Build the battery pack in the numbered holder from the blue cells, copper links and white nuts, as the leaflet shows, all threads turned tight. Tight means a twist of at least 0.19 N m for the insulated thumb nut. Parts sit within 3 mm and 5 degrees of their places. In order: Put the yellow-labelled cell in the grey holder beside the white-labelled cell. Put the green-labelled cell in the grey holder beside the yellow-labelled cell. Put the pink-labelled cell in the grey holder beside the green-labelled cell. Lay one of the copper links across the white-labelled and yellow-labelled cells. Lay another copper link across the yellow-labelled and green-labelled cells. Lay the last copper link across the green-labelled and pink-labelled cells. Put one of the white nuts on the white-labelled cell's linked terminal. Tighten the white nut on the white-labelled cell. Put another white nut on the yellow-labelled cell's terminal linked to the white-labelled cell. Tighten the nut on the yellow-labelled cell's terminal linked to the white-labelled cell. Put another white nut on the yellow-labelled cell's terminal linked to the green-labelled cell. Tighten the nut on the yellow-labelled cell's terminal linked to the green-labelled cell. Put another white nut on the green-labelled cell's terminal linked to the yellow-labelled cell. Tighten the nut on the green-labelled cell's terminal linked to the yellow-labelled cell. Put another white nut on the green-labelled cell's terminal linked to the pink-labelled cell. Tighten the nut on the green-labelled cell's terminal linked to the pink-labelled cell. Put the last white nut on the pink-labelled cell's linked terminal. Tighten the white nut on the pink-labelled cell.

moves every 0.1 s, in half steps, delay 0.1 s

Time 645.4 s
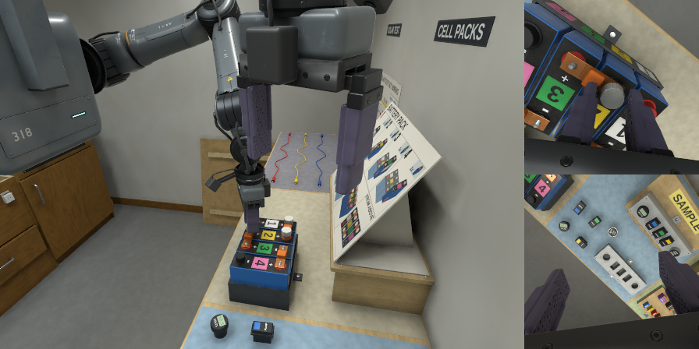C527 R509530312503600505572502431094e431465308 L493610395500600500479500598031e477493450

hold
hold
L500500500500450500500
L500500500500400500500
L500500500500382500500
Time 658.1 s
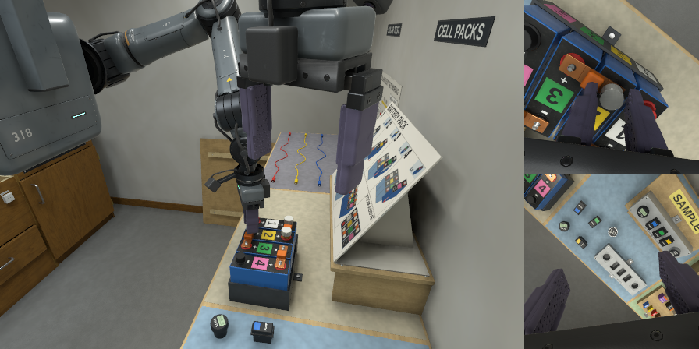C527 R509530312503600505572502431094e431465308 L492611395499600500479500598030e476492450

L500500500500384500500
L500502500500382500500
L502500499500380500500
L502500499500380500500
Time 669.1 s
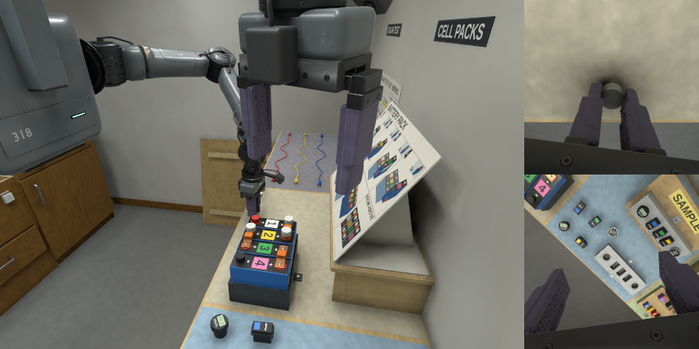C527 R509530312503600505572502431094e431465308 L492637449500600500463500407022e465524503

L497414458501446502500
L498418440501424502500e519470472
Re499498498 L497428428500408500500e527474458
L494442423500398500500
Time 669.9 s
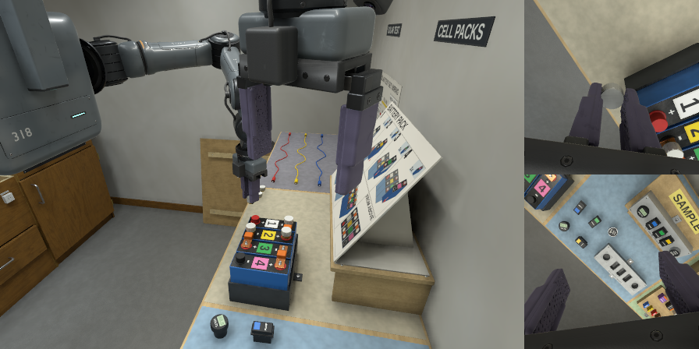C527 R509530312503600505572502431094e431465308 L491608423500600500571500429022e473512488

L496472421500394500500e518474429
L497472420500394500500e514474428
L495476420500394500500e510474423
L495484420500394500500e508486427
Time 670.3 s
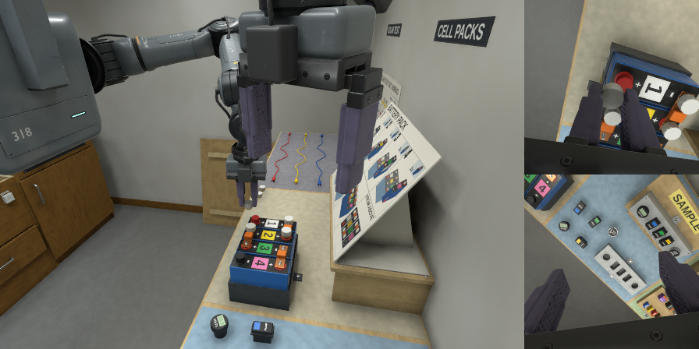C527 R509530312503600505572501431094e431465308 L491601406500600500600500501022e478504472

L496492421498396501500e505492429
L497510428498404501500e505512432
L496528437499416498500e505528442
L496542460499446498500e504538461
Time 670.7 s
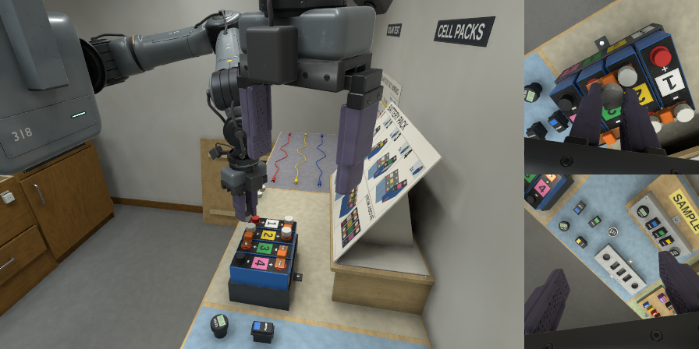C527 R509530312503600505572502431094e431465308 L490600389499600500571500570022e479503456

L499542483500476500500
L502528496500492500500
hold
L500500500
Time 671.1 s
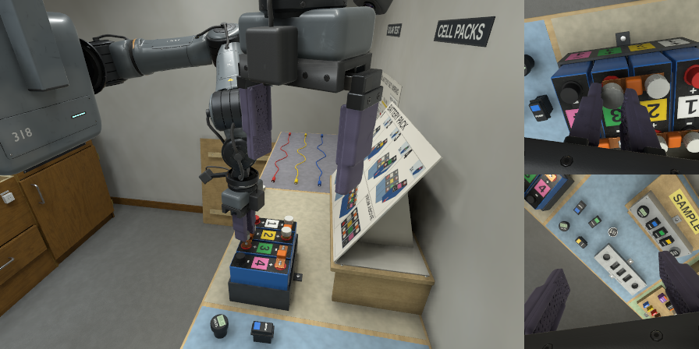C527 R509530312503600505572502431094e431465308 L490608383500600500551500586022e480509450

L500500500500500500500
L500500500500496500500
L503502500500484500500
L506506501500472500500
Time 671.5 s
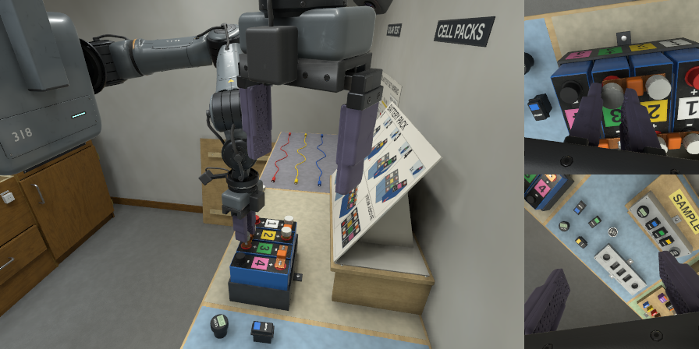C527 R509530312503600505572502431094e431465308 L490608383500600500548500588022e480509450

L504510502500470500500
L501512502500482500500
L500508500500534500500
L500506500500590500500e497474490
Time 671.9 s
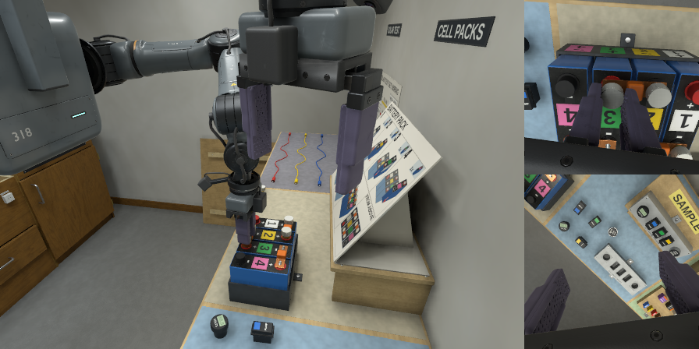C527 R509530312503600505572502431094e431465308 L490610383500600500536500593023e480512450

L500502500500614500500
L501502502499618498500
L501502502499620498500e494468487
L501502502502620499500
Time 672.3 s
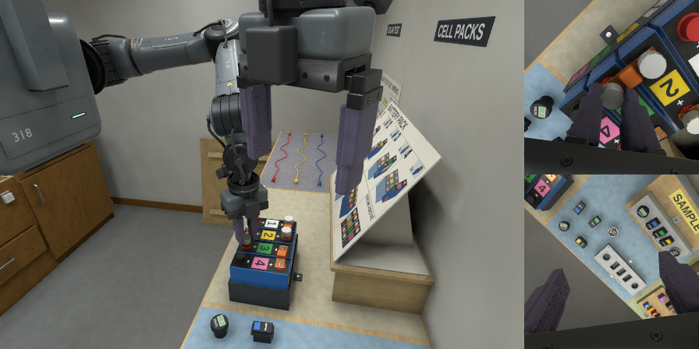C527 R509530312503600505572502431094e431465308 L490610383500600499594501535022e479507448

L501502502502620499500
L502502503500620500500e491466482
L502502503499618498500
L502502503500618497500
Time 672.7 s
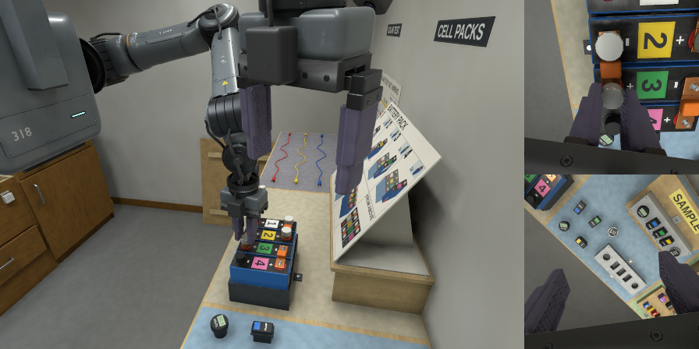C527 R509530312503600505572502431094e431465308 L490610383499600500586501449022e478499444

L504502502500620497500
L504502502500620497500e492480486
L504502502500620497500e495490491
L504502502499618498500e496492495
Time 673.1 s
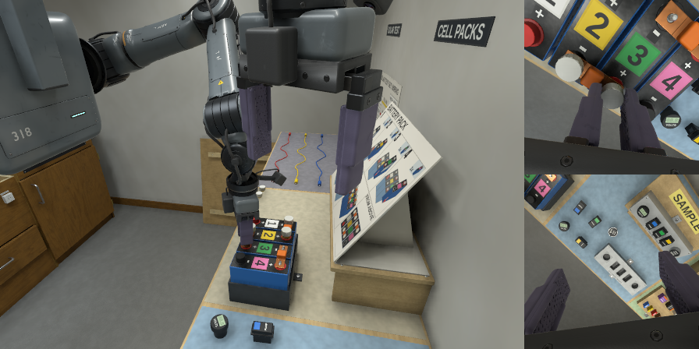C527 R509530312503600505572502431094e431465308 L489610383499600500513500401022e476494441

L506502501499618498500e500500500
L506502501499620498500e501504502
L506502501499620498500e500502500
L504502499499620498500e500502500
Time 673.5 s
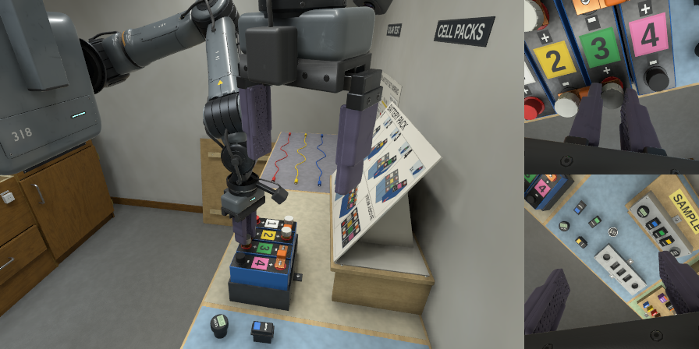C527 R509530312503600505572502431094e431465308 L490610383499600500431500428022e476493440

L504502499499620498500e502504503
L504502499499618498500
L504502499500618500500e499498498
L504502499500620500500e502506503
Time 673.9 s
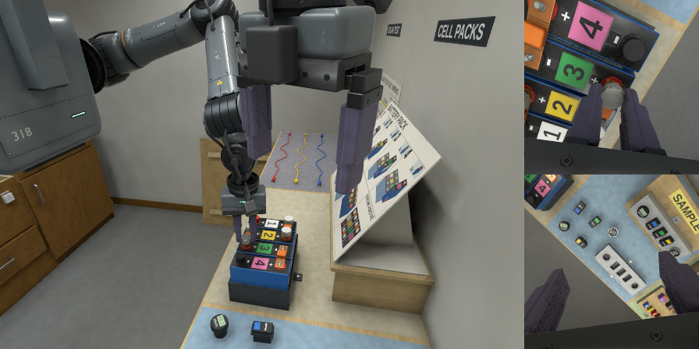C527 R509530312503600505572502431094e431465308 L490610383500600500402500520022e475493440

L503502498500620500500e501502502
L502502499500620500500e500502497
L502502499498620501500
L502502499500610500500
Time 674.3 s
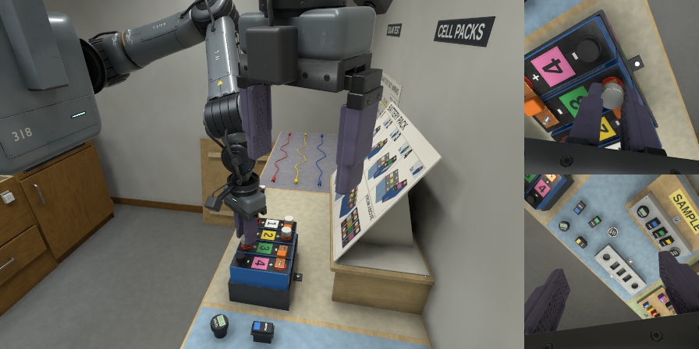C527 R509530312503600505572502431094e431465308 L490610383500600500445500583022e475493440

L502502499500570500500
hold
hold
hold
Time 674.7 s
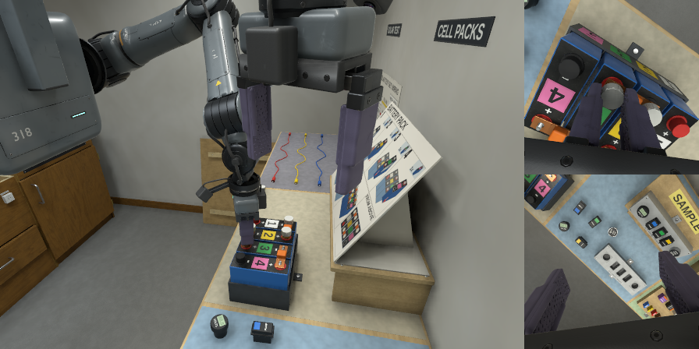C527 R509530312503600505572502431094e431465308 L490610383499600500484500599022e474490437

L500500500500500500500
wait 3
L500500500500500500510
L500500500500500500508
hold
hold
L500500500500480500500
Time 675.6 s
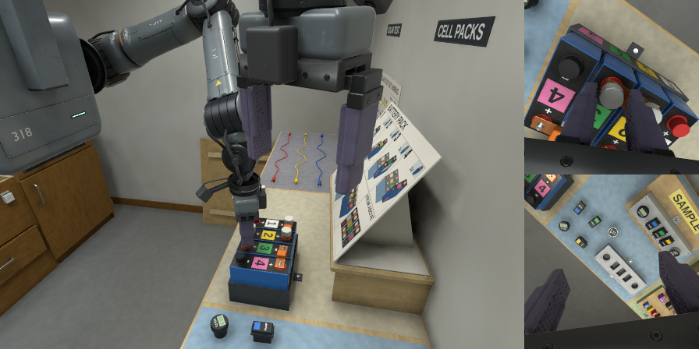C527 R509530312503600505572502431094e431465308 L490610383499600500484500599030e474490437

L500502500500434500500e513526520
L500502500500398500500e521546532
L500502500502384499500
L501500502502382499500
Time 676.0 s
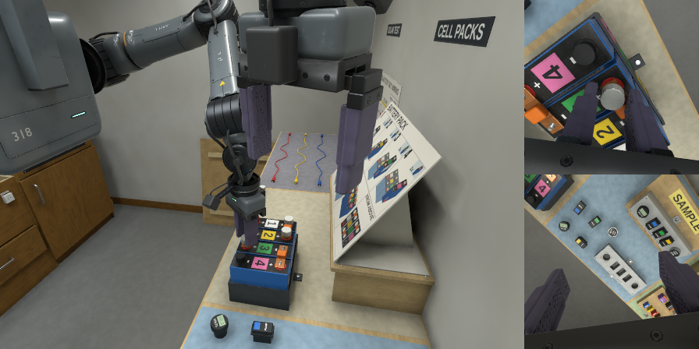C527 R509530312503600505572502431094e431465308 L490610383500600500435500576030e476495441

L500500500500382500500
L500500500500382500500
L499500498500382500500
L500500500500382500500
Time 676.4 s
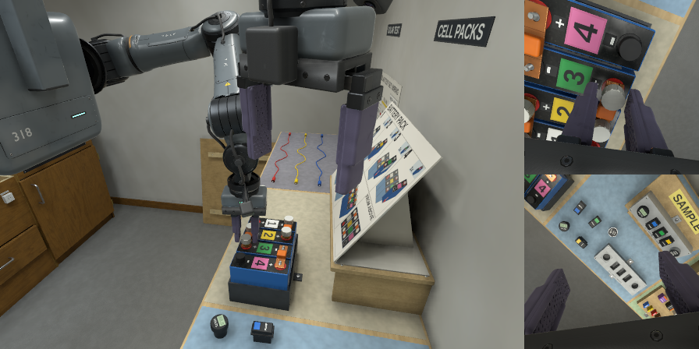C527 R509530312503600505572502431094e431465308 L490610383500600500400500497030e479503446

L498500501500382500500e503520507
L500500500500382500500
L500500500500382500500
L498500501500380500500
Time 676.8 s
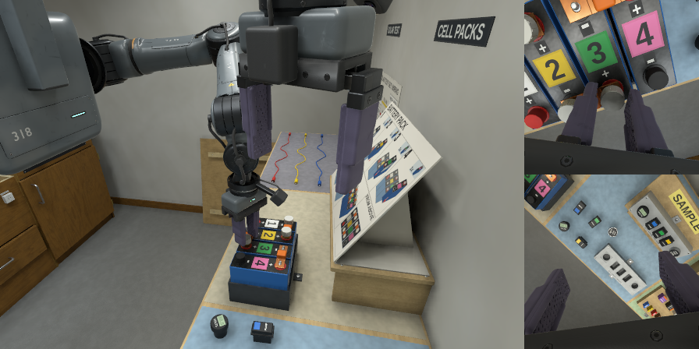C527 R509530312503600505572502431094e431465308 L490610383500600500440500420030e480509449

L500500500502382499500e501514502
L502500499500382500500e499496496
L502500499500382500500e499498496
L500500500500382500500e499496496
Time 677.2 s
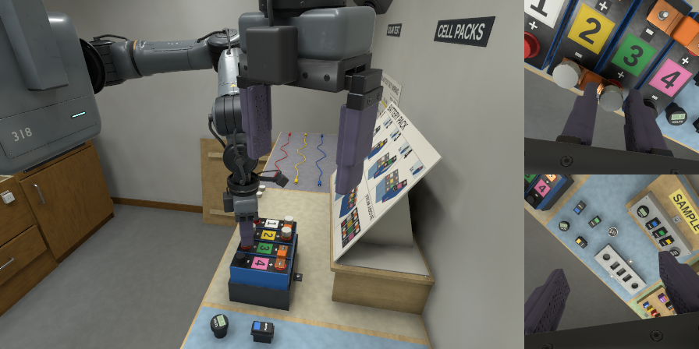C527 R509530312503600505572502431094e431465308 L490610383500600500536500407030e480512450

L499500498500382500500e500500500
L500498500500382500500e500498500
L498500501500382500500e500504500
L502500499500382500500e500496500
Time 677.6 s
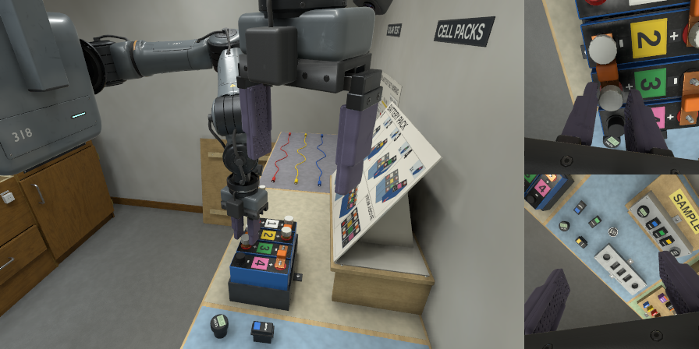C527 R509530312503600505572502431094e431465308 L490610383500600500591500459030e480512450

L500502500498380501500e501504504
L500498500500380500500e500500500
L500500500500380500500e500504500
L500500500500382500486e500504500
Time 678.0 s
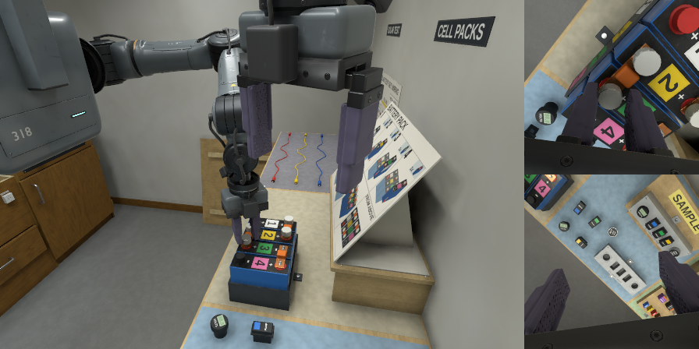C527 R509530312503600505572502431094e431465308 L490610383500600500589500546030e480512450

L501498502500382500500
L500500500500418500500
L498502501500510500500
L500500500500586500500e499474496
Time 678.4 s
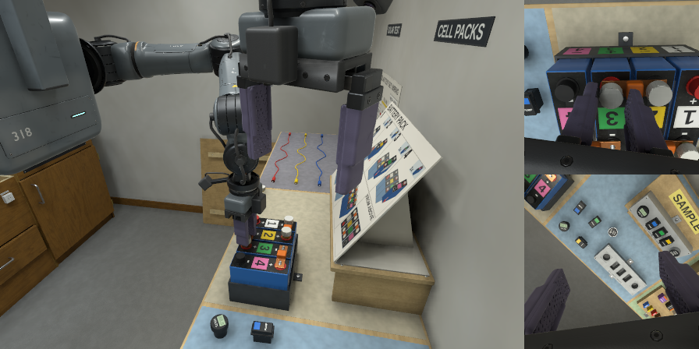C527 R509530312503600505572502431094e431465308 L490610383500600500549500587023e480515451

L501500502500616500500
L501500502500620500500
L501500502502620499493e496466488
L501500502502620499504
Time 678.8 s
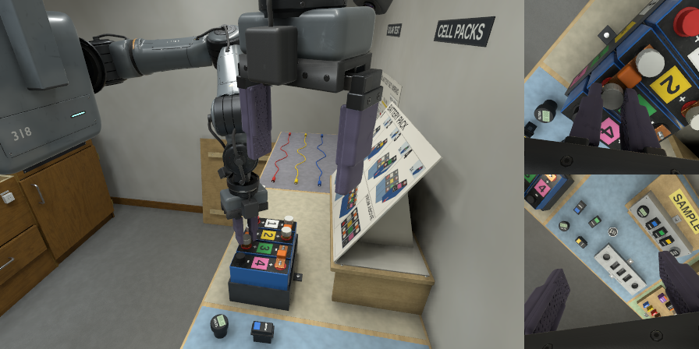C527 R509530312503600505572502431094e431465308 L490610383500600499596500529022e480510449

L502500503502620499500e493464485
L502500503500620500500
L504500502502620499500
L504500502502620499500e490464478
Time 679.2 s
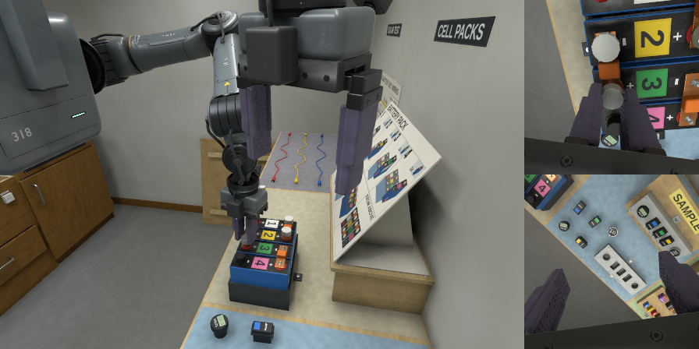C527 R509530312503600505572502431094e431465308 L490610383499600500582500443022e479503446

L504500502499620498500
L504500502499620498500e487464477
L504500502500620497500
L504500502500620497500e492482486
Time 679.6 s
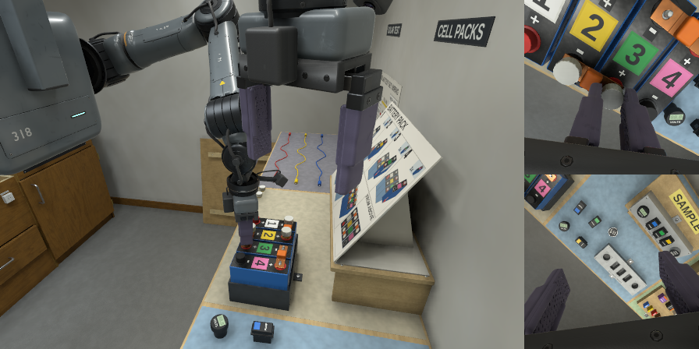C527 R509530312503600505572502431094e431465308 L490610383499600500495500400022e476494440

L506500501499618498500e500500500
L504500499499618498500e500500500
L504500499499620498500e499496498
L504500499499620498500e501502502
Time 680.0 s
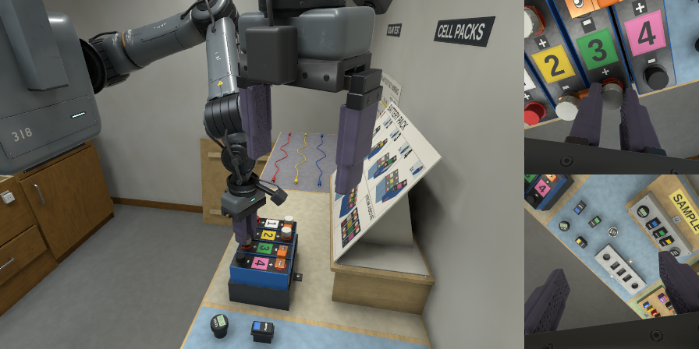C527 R509530312503600505572502431094e431465308 L490610383500600500427500432022e476493440

L504500499499620498500e502504503
L503500500500620500500e499498498
L503500500500620500500e499498498
L502500499500620500500e499498498
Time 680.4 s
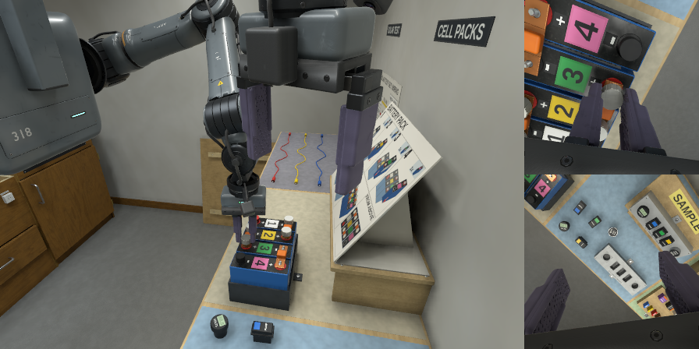C527 R509530312503600505572502431094e431465308 L490610383500600500401500515022e476493440

L502500499500620500500e499498498
L502500499500618500510
L502500499500618500508
L502500499500600500500
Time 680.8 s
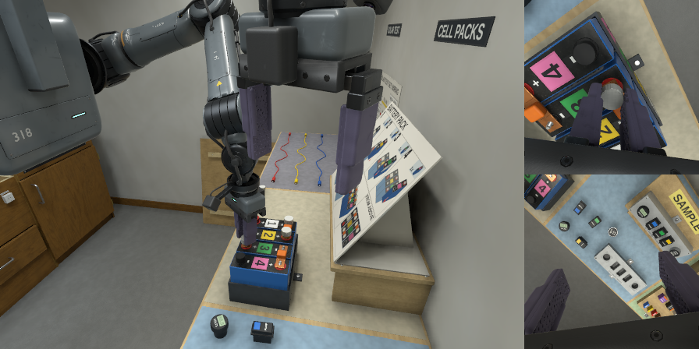C527 R509530312503600505572502431094e431465308 L490610383500600500451500587022e475492439

L501498502500556500500
hold
L499500498
hold
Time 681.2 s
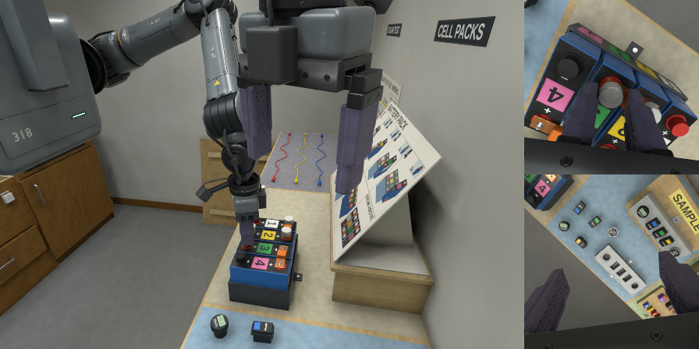C527 R509530312503600505572502431094e431465308 L490610383500600500484500599030e473488436

hold
hold
L500500500500450500500e515524522
L500500500500400500500e529556546
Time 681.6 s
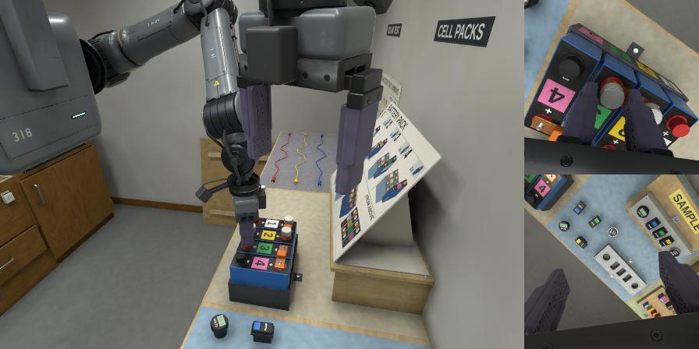C527 R509530312503600505572502431094e431465308 L490610383500600500479500598030e473488436

L500502503500382500500e527564547
L501502502500382500500
L500500500500382500500
L500500500500382500500
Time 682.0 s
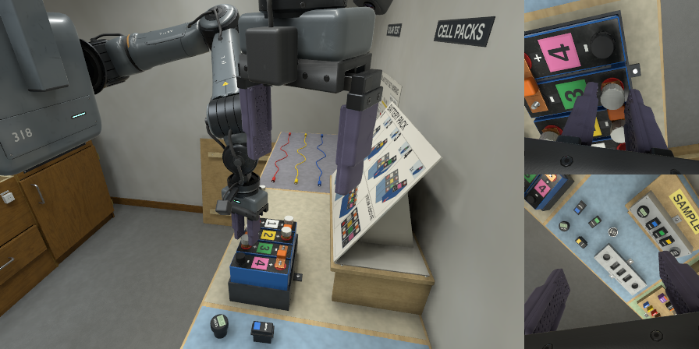C527 R509530312503600505572502431094e431465308 L490610383500600500411500546030e478500444

L500500500500382500500
L500500500500382500500
L500500500500382500500e502518503
L500500500500382500500
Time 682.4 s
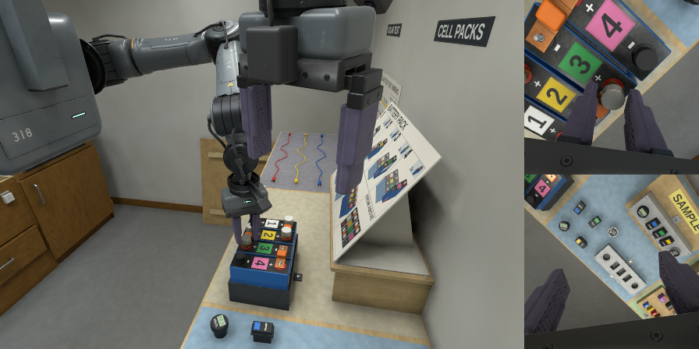C527 R509530312503600505572502431094e431465308 L490610383500600500408500460030e480507448

L500500500500382500500
L500502500500382500500e502526506
L500500500500382500500e500506500
L500500500500382500500e500504500
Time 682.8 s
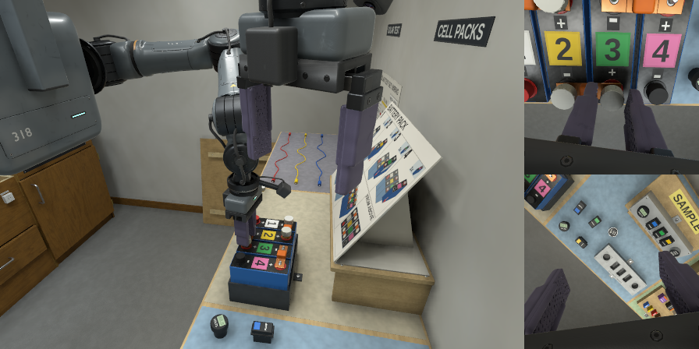C527 R509530312503600505572502431094e431465308 L490610383500600500474500403030e480512450

L500500500500382500500e500502500
L500500500501380502500e499496496
L500500500500380500500e499502496
L500500500500382500500e500498500
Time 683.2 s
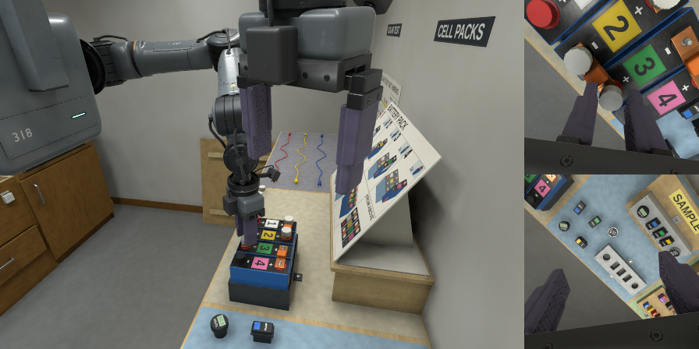C527 R509530312503600505572502431094e431465308 L490610383500600500560500420030e480512450

L500500500500382500500e500502500
L500500500500382500500e499500496
L500500500500382500500e500502500
L502500499500382500500e500496500
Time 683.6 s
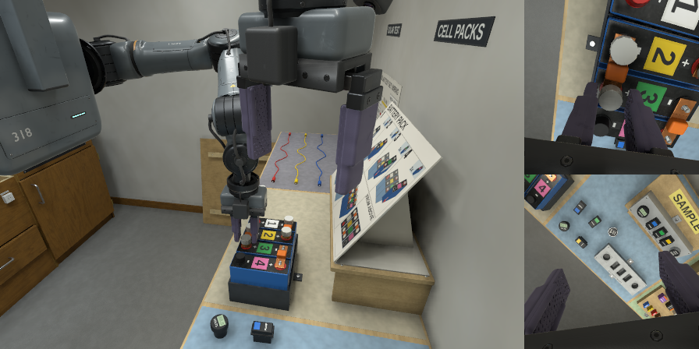C527 R509530312503600505572502431094e431465308 L490610383500600500600500496030e480512450

L500502500500380500500e500496500
L500498500500382500487e500500500
L500498500500382500500
L500500500500398500500e501520504
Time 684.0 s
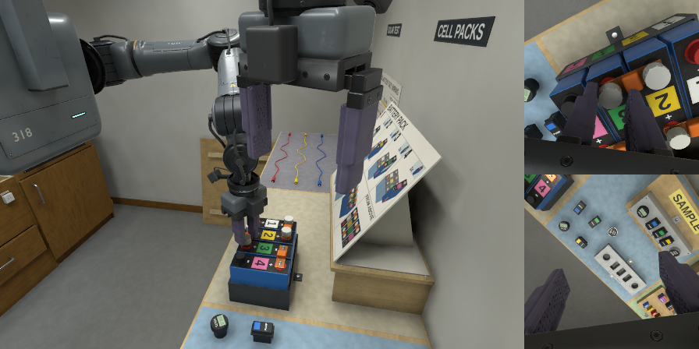C527 R509530312503600505572502431094e431465308 L490610383500600500565500576030e480512450

L498502501500482500500
L500500500500570500500
L501500502500610500500e497468490
L501500502500618500500
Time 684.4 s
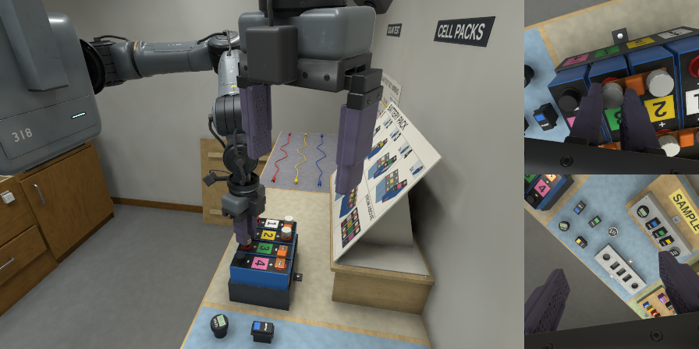C527 R509530312503600505572502431094e431465308 L490610383500600500569500572022e480513450

L501500502500618500493
L501500502500620500504e494466487
L502500503500620500500
L502500503502620499500
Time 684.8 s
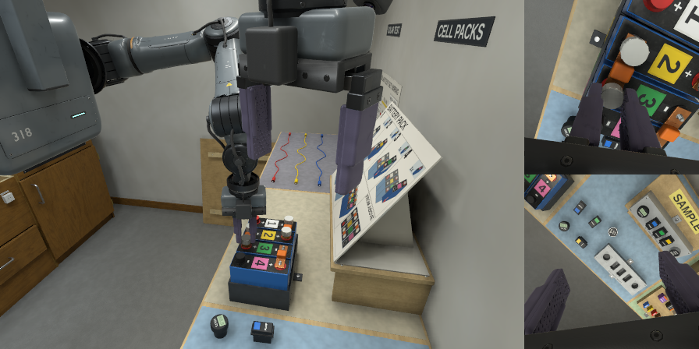C527 R509530312503600505572502431094e431465308 L490610383499600500600500491022e479506447

L502500503500620497500e491466479
L504500502500620497500
L504500502500618497500
L504500502500618497500e487466477
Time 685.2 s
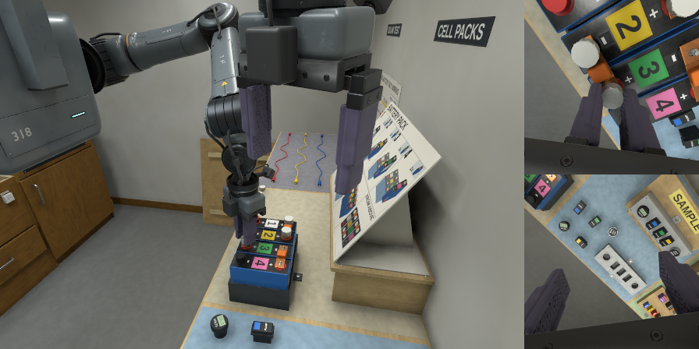C527 R509530312503600505572502431094e431465308 L490610383499600500555500416022e478499444

L504500502499620498500
L506500501499620498500e493484488
L506500501500618497500e499498496
L506500501499618498500e500500500
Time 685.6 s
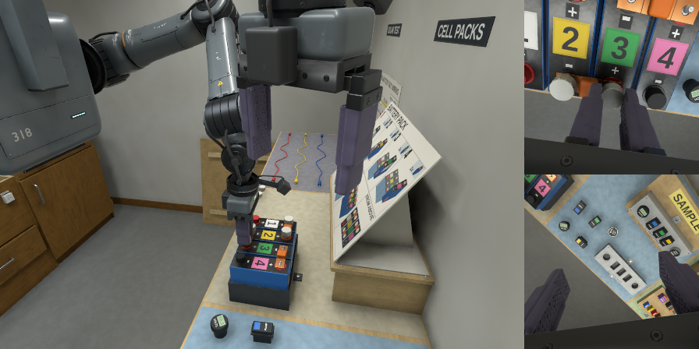C527 R509530312503600505572502431094e431465308 L490610383499600500469500405022e476493440

L504500499499620498500e499498498
L504500499499620498500e501502502
L504500499499620498500e501502502
L504500499499618498500e500500500
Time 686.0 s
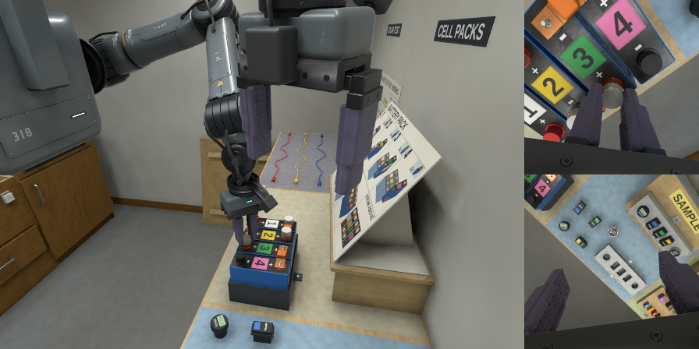C527 R509530312503600505572502431094e431465308 L490610383499600500406500465022e476493440

L503500498499618498500e500502500
L503500498499620498500e501504502
L502500499500620500500e500502497
L502500499500618500510e500498500
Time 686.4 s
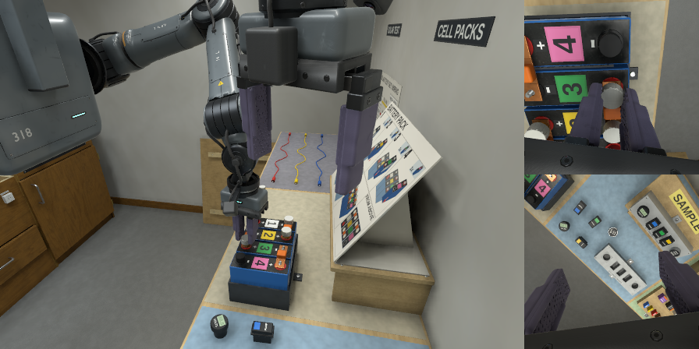C527 R509530312503600505572502431094e431465308 L490610383500600500414500551022e476494440

L502500499499618498508
L502500499500612500500
L500500500500570500500
L500500500
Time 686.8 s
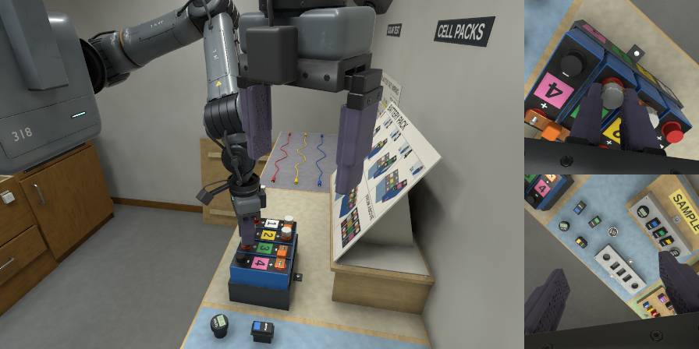C527 R509530312503600505572502431094e431465308 L490610383500600500480500598028e474491438

hold
L500500500500500500500
L500500500
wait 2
L500500500500450500500
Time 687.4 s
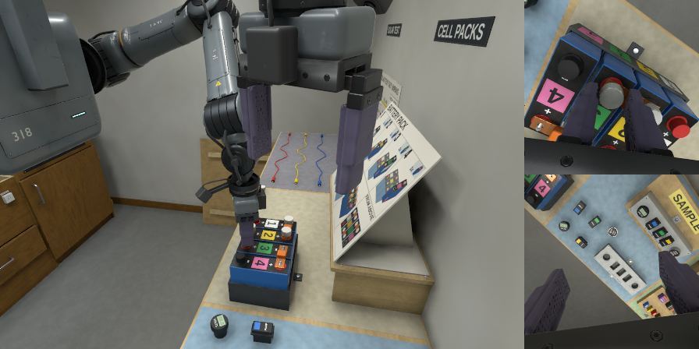C527 R509530312503600505572502431094e431465308 L490610383500600500484500599030e474490437

L499500498500400500500e521544532
L500500500500382500500
L501500502500382500500
L500500500500382500500
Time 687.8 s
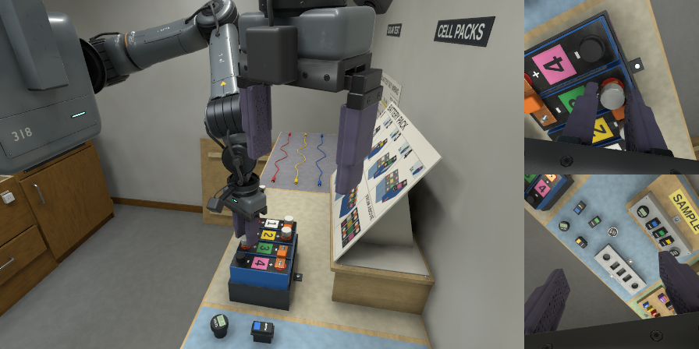C527 R509530312503600505572502431094e431465308 L490610383500600500424500565030e477497442

L500502500500382500500
L500500500500382500500
L500500500500382500500
L500500500500382500500e504522512
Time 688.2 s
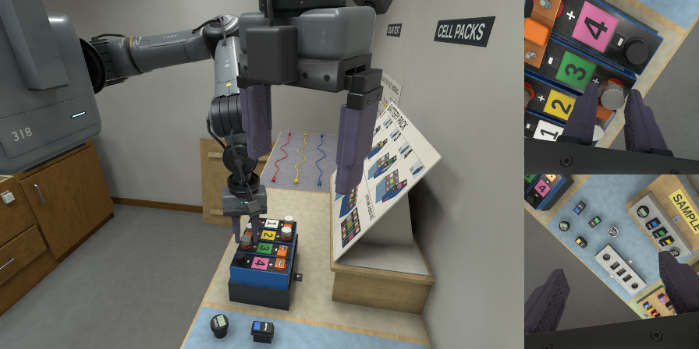C527 R509530312503600505572502431094e431465308 L490610383500600500402500481030e479505447

L500500500500382500500
L500500500500382500500
L500502500500380500500e502526506
L500500500500380500500e500516500
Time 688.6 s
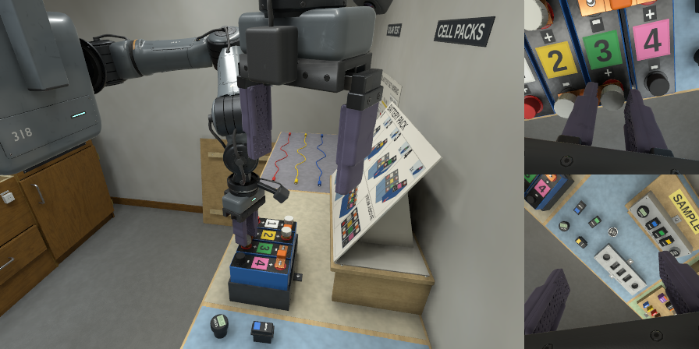C527 R509530312503600505572502431094e431465308 L490610383500600500464500407030e480512450

L500500500500382500500e500502500
L500500500500382500500e500500500
L500500500500382500500e499498496
L500500500500382500500e500502500
